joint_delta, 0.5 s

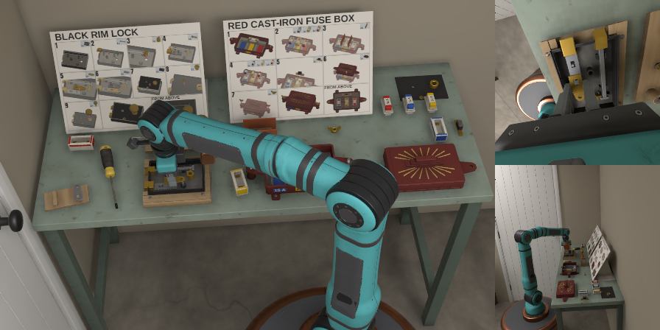R joints -74 -4 109 -1 76 142, 212 521 64, 1 -2 -100, 93 37 0, 21. Camera -770 -70 1521, 58 22 -78, 31 -95 -4

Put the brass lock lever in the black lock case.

R501500508502491499479
